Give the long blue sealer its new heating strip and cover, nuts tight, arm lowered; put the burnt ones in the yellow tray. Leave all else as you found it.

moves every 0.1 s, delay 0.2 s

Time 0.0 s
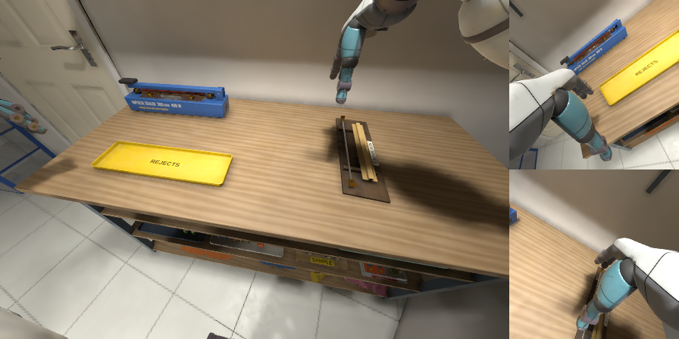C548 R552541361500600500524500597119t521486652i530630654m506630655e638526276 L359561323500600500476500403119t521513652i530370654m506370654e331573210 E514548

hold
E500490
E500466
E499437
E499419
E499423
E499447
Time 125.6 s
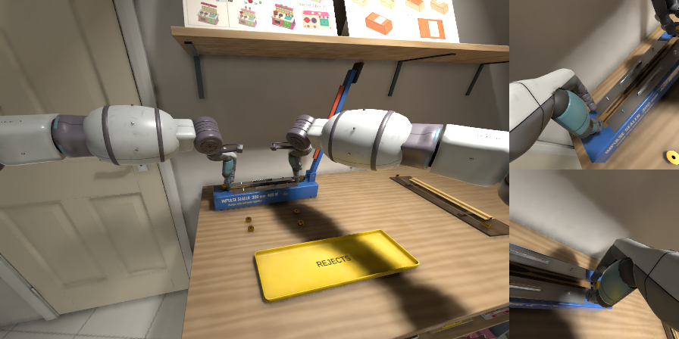C525 R545585417517599501512497599009t521536654i524575654m508554593e605526299 L473586399500600502487502401005t524459652i523420654m509446593e370520313 E514526

R511500503e504500498 L487502496
R514500501e507500496 L488500499
R515502501i500501500 L487501499t499502500
R515502502t495503499 L486502499i499505500
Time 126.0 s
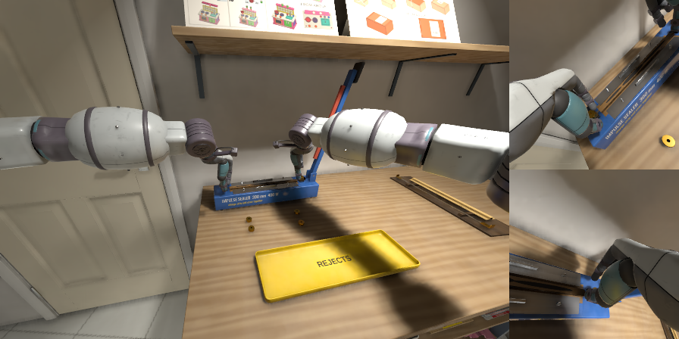C525 R549586420516599501512497599013t526533654i523579655m508554593e605526300 L469586396501600502487503401012t522463653i524416655m509446593e366521309 E514526

R510501495t494507498 L490503506
R504500481t494510497 L497503520i500510499e509502508
R497500478t497509498 L505502523i501509498e512501511
R492501488t500502500 L510500512i500502499e512499510
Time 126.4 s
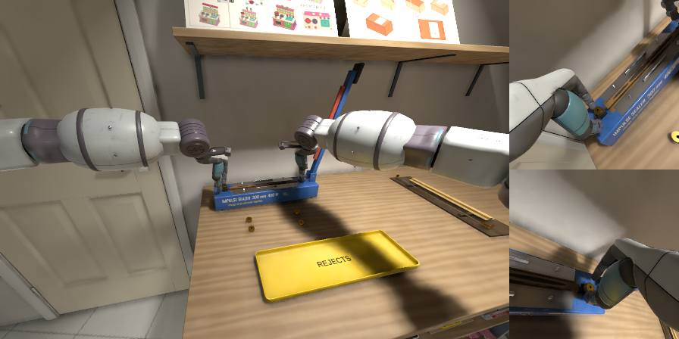C525 R553586417517599502513496599012t520535653i523580655m508554593e610526297 L465587399501600502487502401011t522464653i523420655m509446593e365522309 E514526

R487501497t502499501 L511500503t501495499i500498500e510499508
R484502500t502498501i501491499 L512501501t504491499
R483501499i502488498 L515500502t505489499
R485500498i502487497 L516499503t506486498
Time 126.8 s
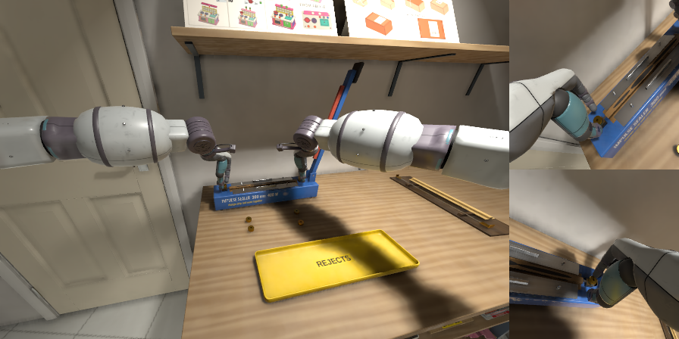C525 R549585414517599502513496599015t521537653i522589656m508554593e610525297 L469586402500600501487501401019t518473654i523421655m509446593e369521312 E514526

R491500505i501489497 L511499496t505485498
R499500520i500499500e485502509 L502500482t502488498
R505501522i499504501e487503508 L493501478t499499500
R508501512e496502503 L489501487t498504501
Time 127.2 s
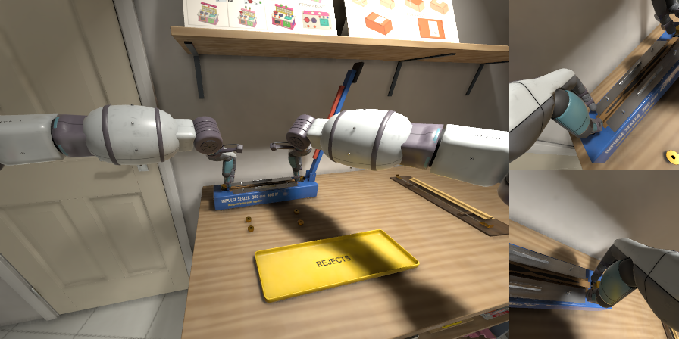C525 R545585417517599501512497599009t521536653i524576653m508554593e605526299 L473586399500600502487502401006t524459652i523420655m509446593e370520313 E514526

R512502503e505500497 L488502496t498506501
R515501501 L489501499
R515500501 L486501499t499502500
R514502501t494502499 L485502499i499504499
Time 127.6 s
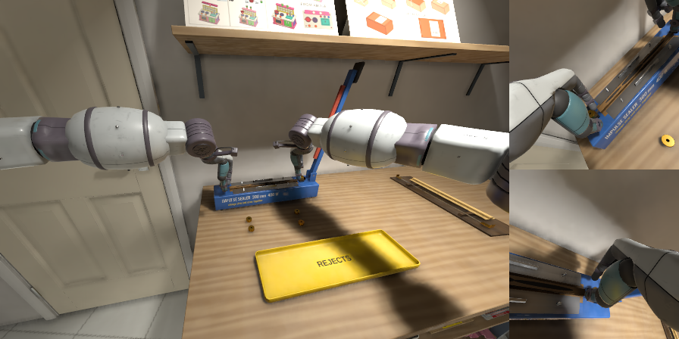C525 R549586420516599501512497599013t526534654i523580654m508554593e605526300 L469586396501600502487503401012t522464653i524416656m509446593e366521309 E514526

R508501499t493506498 L491502502i499508499
R499500493t494510498 L503502508i501510498
R495500491t496510498 L510502510i501509498
Rt498508498 L507501506i501507498
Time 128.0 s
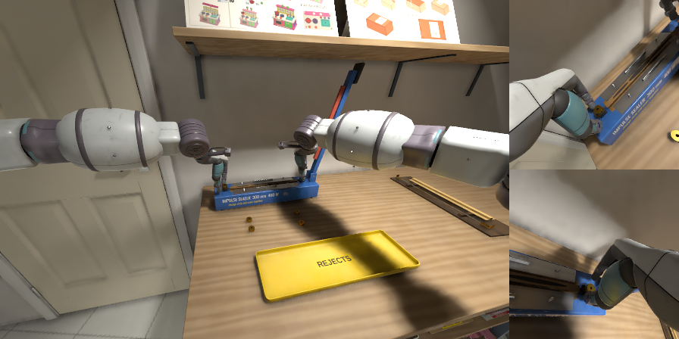C525 R552586419517599501513497599014t520532654i523580654m508554593e608527298 L466587397501600502487502401012t522464653i523417655m509446593e365521308 E514526

R498500498
Rt500503499
Rt501502500 Li500502500
Rt502500500 Li500501500
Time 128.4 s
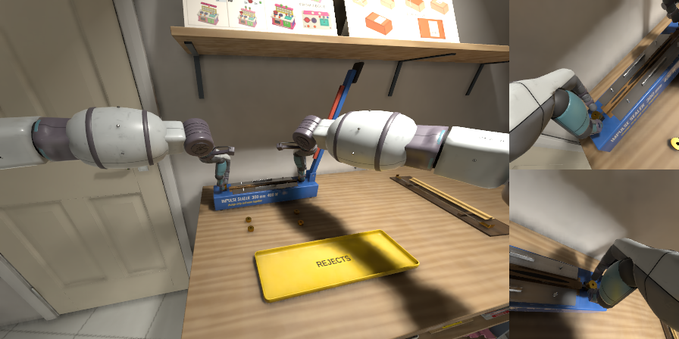C525 R550586417517599502512496599008t518539652i523580654m508554593e608526298 L467587399501600502487502401010t522464653i524422654m509446593e366521310 E514526

R501500499t502500501 L500500502
R503500493t503499501 L497500508i499500500
R504500487t502498501 L495500513500500501500e504503504
R500501490i500499500 L500500510i500498501
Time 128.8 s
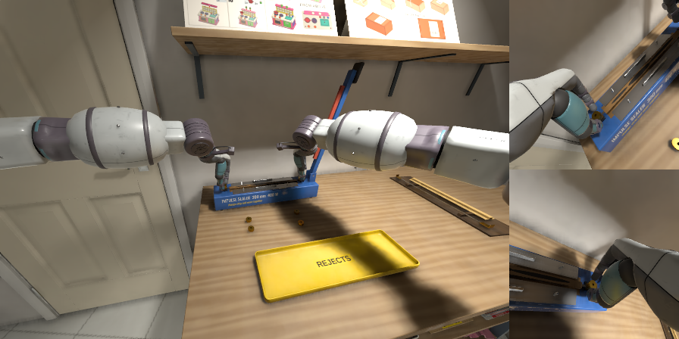C525 R551586416517599502512496599009t520538653i523581655m508554593e609526297 L467587400501600502487502401011t522466653i524422654m509446593e367521310 E514526

R494502496t500498500 L507500504
R487502499i501491499 L511501502t500491499i500498500
R484501499i502488498e491496505 L514501501t503489499
R484501498i502486498 L516499502t506487498
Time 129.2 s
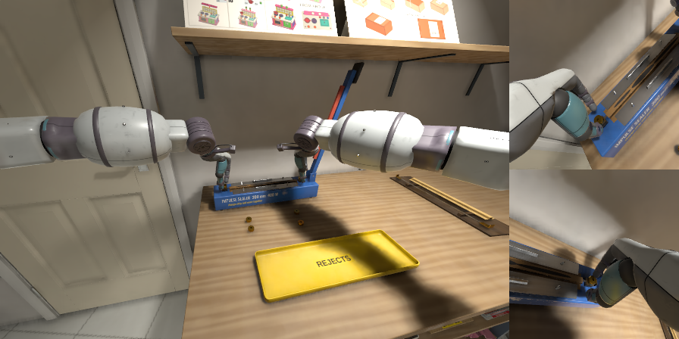C525 R549585414517599502513496599015t521536653i522589656m508554593e610526297 L468587402499600501487501401019t516473654i523420655m509446593e369521312 E514526

R488499500i502487497 L516498501t509484498
R496501513i500497499 L508499490t507482497e500502500
R504501524i499503501 L498500479t503488497e489505492
R508502518i499505501 L490502482t499502500e485505489
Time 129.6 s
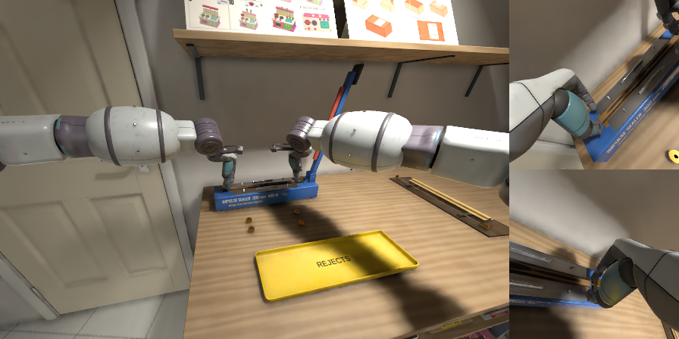C525 R544585416516599502512496599008t521536653i524575653m508554593e606526299 L473586401499600502487502401007t523460652i523420655m509446593e371520314 E514526

R508499507 L488500493t498507501
R513500501i500502500 L488501498t498507502
R515500501e507499496 L488500499
R515501501500501500500e507497495 L485501499
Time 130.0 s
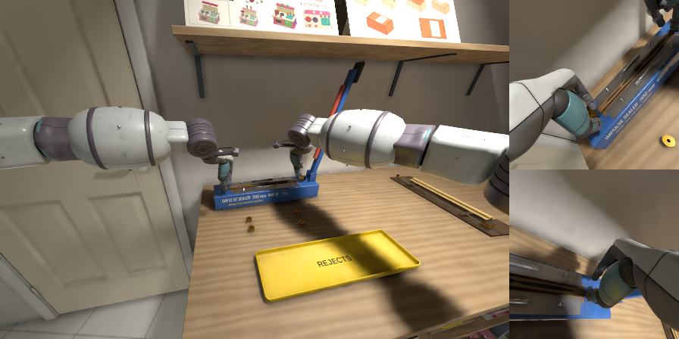C525 R548585420516599501512497599012t524535653i523580654m508554593e605527300 L470586396500600502487502401010t522463653i524418655m509446593e367521310 E514526

R513501499t494504499 L485502501i499505499
R507501488t493509498 L492503513499499500500i499510499
R501501477t495510498 L501502524t499500500i500511499
R495500482 L509500519i500504500
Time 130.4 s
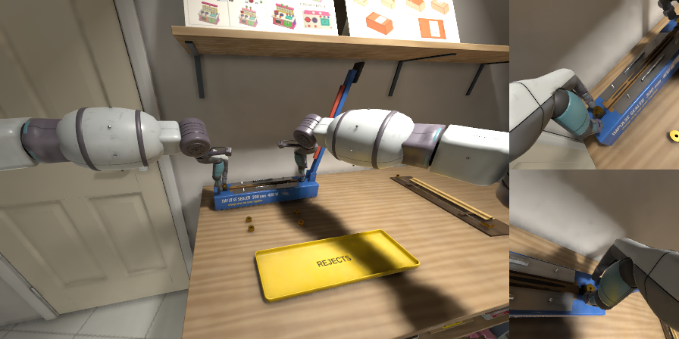C525 R553586418516599501513497599014t521533653i523580654m508554593e609526298 L465586398500600502487502401012t522464653i523418655m509446593e365522308 E514526

R490500494t501500500i500498500 L512500506i500499500
R485502500t502498501i501492499 L511502501t502492499
R483501500i501489499e491497505 L513501501t506490499i500498500
R484500498i502487498e492497504 L516500502t508488498e510500508
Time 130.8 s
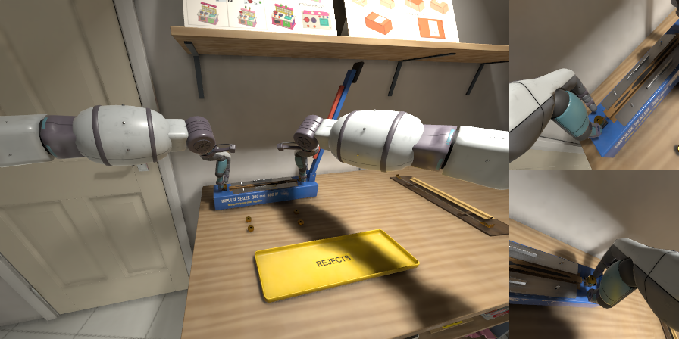C525 R549585414516599502514496599015t520537653i522589656m508554593e610526297 L468586402500600501488501401018t516472654i523421655m509446593e369520312 E514526

R489499500i501490498e493496503 L517498501t510486498
R496501513i500498499 L510499490t509483497
R503501524i499503501 L499500479t504488498
R507502518i499504501 L489502482t499501500
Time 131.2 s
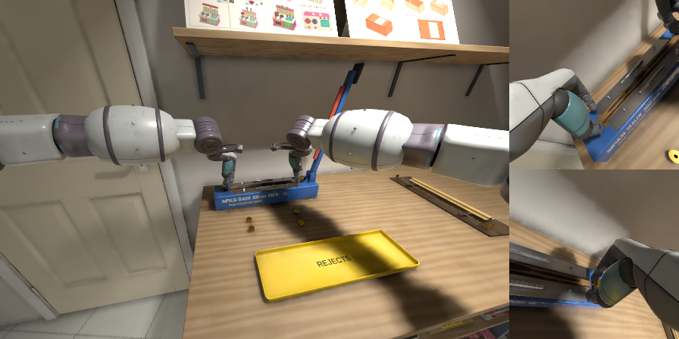C525 R545585416516599501513496599010t521535653i524576654m508554593e605525299 L473586401500600502487501401007t524461652i523420655m509446593e371520314 E514526

R509501506 L487501492t497506501
R513500501 L488501498t496507501
R515501501i500501500 L488501499e492506494
R514501502 L485502499
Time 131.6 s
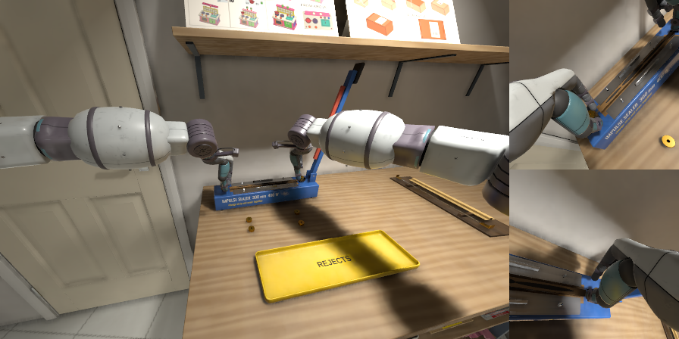C525 R548586420516599501513497599013t523534654i523580655m508554593e605527300 L470587396500600502487502401011t523463653i524418655m509446593e367521310 E514526

R511501501t497507499e506497496 L484503501i499505499
R500501496t499509498 L495504506i499509498
R492502490t501510498 L505504510i500511498
R492504491t503508498 L508503508i500509498
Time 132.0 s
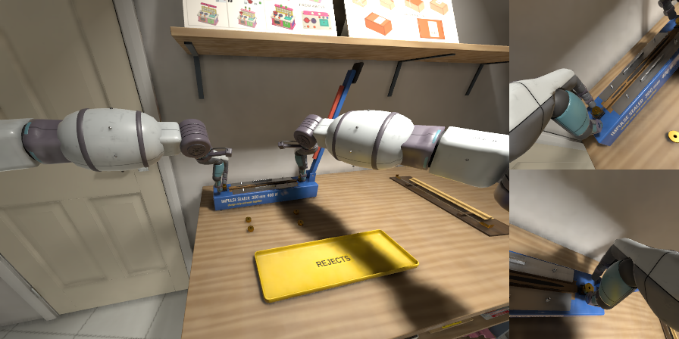C525 R553586420516599501513497599015t519532654i523580655m508554593e608527298 L466587397500600502487502401013t521464653i523415656m509446593e365522308 E514526

Rt502505499
Rt502502500
R499499500t501500500
Li499501500
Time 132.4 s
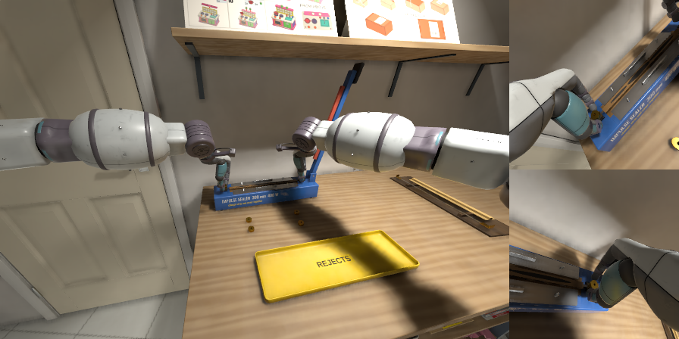C525 R550587417516599501513497599009t521538652i523580655m508554593e608527298 L468588399500600502488502401010t521465653i523422654m509446593e367521310 E514526

hold
Rt500498501i500496500 Lt500498500i499498500
Ri500495500 Lt500496500i500498500
Ri501495500
Rt500502500i500498500 Lt500496500i500499500
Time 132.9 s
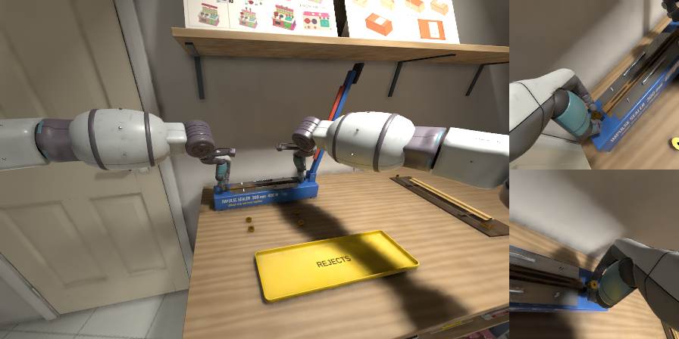C525 R550587417516599501513497599009t521537653i523578655m508554593e608527298 L468588399500600502488502401010t521464653i523421654m509446593e367521310 E514526

Rt501507498i501493498m500500498 Lt500498500i500502500
Rt501513497i502487496m500499496 Lt501493498i501507498m500500497
Rt502517495i503482494 Lt501487496i502513497m500501496
Ri503483494m500500496 Lt501484495i502515496m500500496
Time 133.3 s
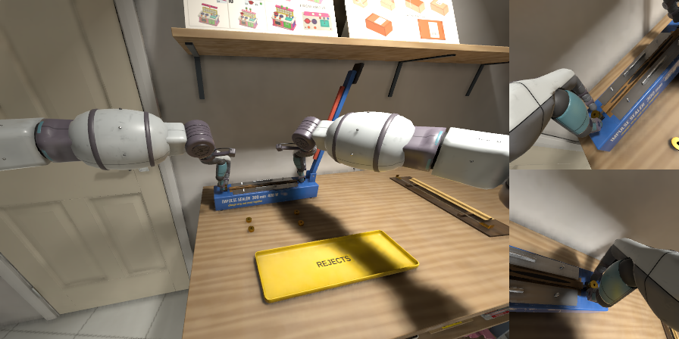C525 R550587417516599501513497599006t522539653i524576655m509554591e608527298 L468588399500600502488502401007t522461653i524422654m509446592e367521310 E514526

R500500500500498500500t501516495i503482494m500500496 L500499500500498500500i502513496m500500496
R500500500500495500500m500500496 L500499500500496500500t501483495i502514495m500500496
R501499500500492500500m500500496 L500499500500493500500m500500496
R501499500500491500500m500500496 L500499500500491500500t502483495i502514496m500500496e503501503
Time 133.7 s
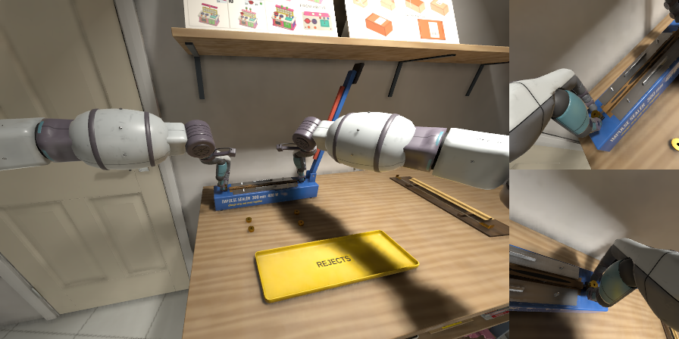C525 R550587417517599502510497599005t522540653i524575655m509554586e609527298 L468588399500600502490502400005t521460653i524424654m509446586e367521311 E514526

R501499499501491500500 L500499500500491500500
R500498500501492500500m500500496 L500498500500492500500m500500496
R500497500500494500500 L500497499500495500500
R500497500 L500496499
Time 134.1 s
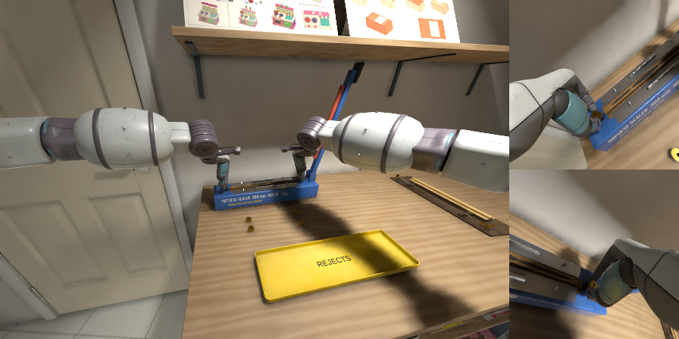C525 R551586417517599504498496600005t523539653i524575655m509554582e612528296 L468587399500600502503502400005t520460653i524424654m509446582e369521312 E514526

R500495500m500502498 L500495500500499501500t504484495m500499498
R500493500e500495499 L500493500
R500493499e500494499 L500494499500500500500
R500494500e499495500 L500494499
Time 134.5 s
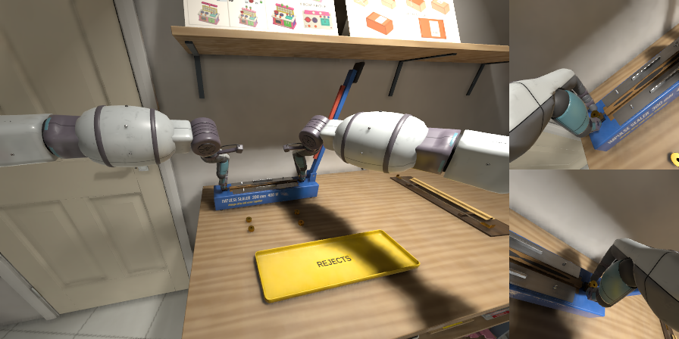C525 R551584417516599505495496600006t521540653i524575655m509556579e612527296 L468585399500600502505502400005t521460653i524424654m509445579e370519312 E514526

R500494501 L500495500
R500497500 L500497500
hold
hold
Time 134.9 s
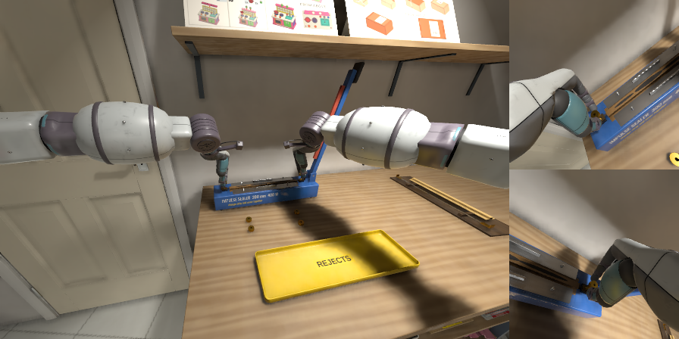C525 R551583417516599505495496600006t520540653i524575655m509556578e612526295 L468583399500600502505502400005t521460653i524424654m509445579e370519312 E514526

hold
R501496496 L501497496
R502493490500501500500 L502494490500501500500
R505494481499502501500 L505494481500502500500
R508498473499503501500 L507498472499503500500
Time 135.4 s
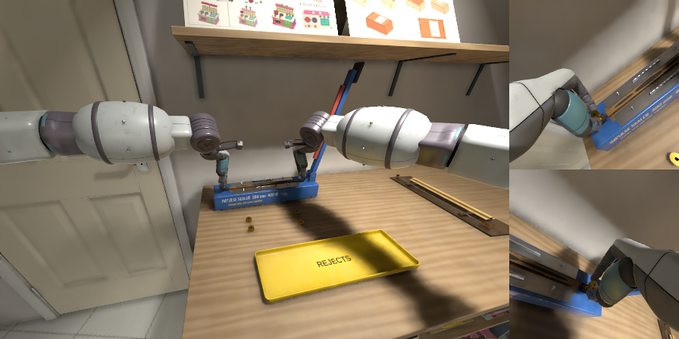C526 R551582416516599505495496600006t520540653i524575655m509556578e613525294 L468583397500600502505502400005t521460653i524424654m509445579e369518311 E514526

R511501465499504500500e523495482 L510502464499504500500
R512504460499505500500t504516495e526494478 L512504458499505500500
R513510457498506500500e526496477 L512510456498505501500
R513519458498506500500 L511519457498506501500
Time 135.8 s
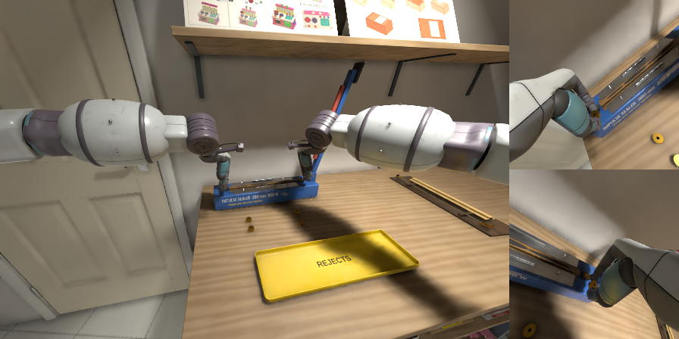C525 R554581404516599503500497600006t520540653i524575655m509556578e623523286 L471582385500600502500502400005t521460653i524424654m509445579e366518308 E514526

R510531466498506500500 L510530466498506500500e495512499
R507539476497505500500 L507538476498505500500e497518502
R504539485497504500500 L504539485498504500500
R503533491498504500500 L502534490498503500500t504484495
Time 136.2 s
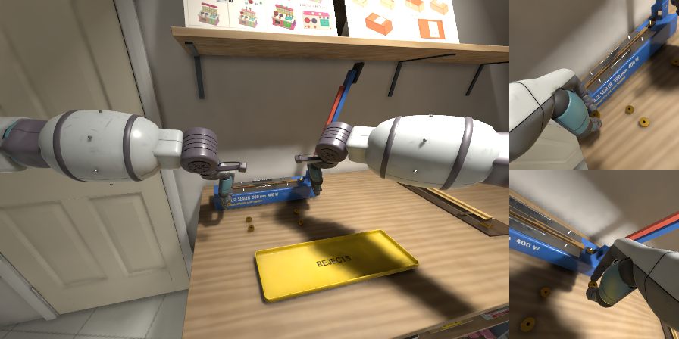C525 R559591388516599501509498600006t522539653i524575655m509556578e631527280 L476592369500600500492500400005t521460653i524424654m509445579e364523308 E514526

R501526494 L501526494499502500500
R500519497e500507501 L501519497
R500512499 L500512499
R500506500 L500508500
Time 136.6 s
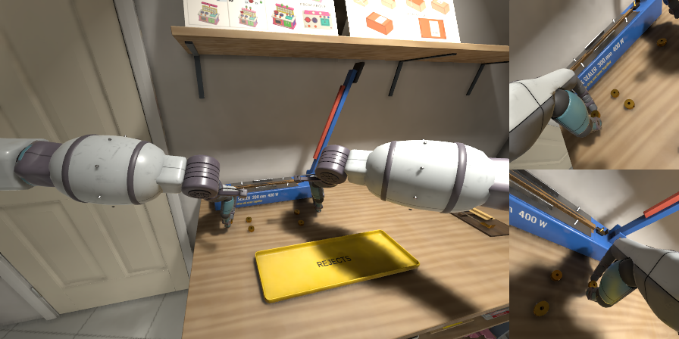C525 R560604384516599498513500599006t522539653i524575655m509556578e632532280 L477605365499600498488498401005t522460653i524424654m509445579e364527309 E514526

R500503500
hold
hold
Rt501513497i502487496
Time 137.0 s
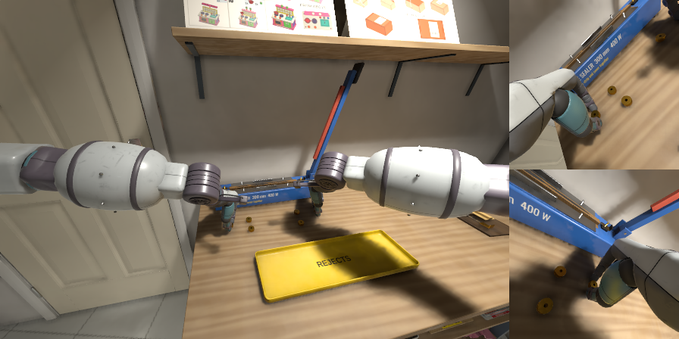C525 R560606384516599498513500599006t522539653i524575655m509556578e632533280 L477607365500600499488499401005t522460653i524424654m509445579e365527310 E514526

Rt501504499i501496499
Rt500499500i500501500
hold
Ri500501500
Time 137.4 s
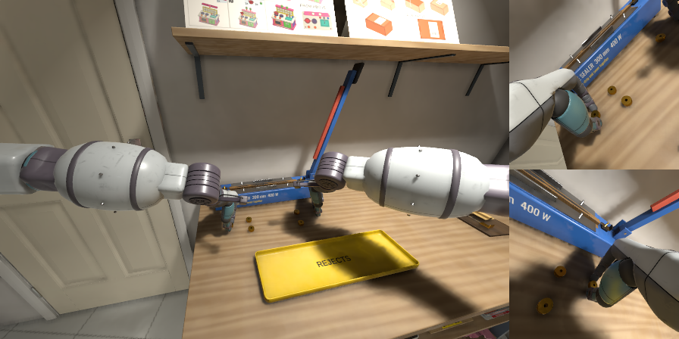C525 R560606384516599498513500599008t522538653i524575655m509556578e632533280 L477607365500600499488499401005t522460653i524424654m509445579e365527310 E514526

Rt500500499i499502500
Rt500498500i499504500
Rt500497500i499506500
Rt501497500i499506500
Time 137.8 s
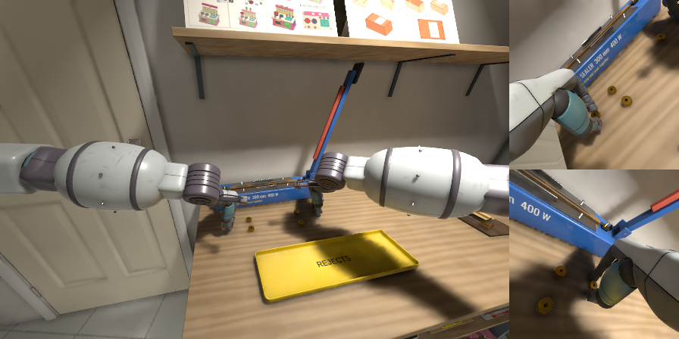C525 R560606384516599498513500599010t521536653i524576654m509556578e632533280 L477607365500600499488499401005t522460653i524424654m509445579e365527310 E514526

Rt500499500i499506501
R500500501t500501500
R500494501
R500488501
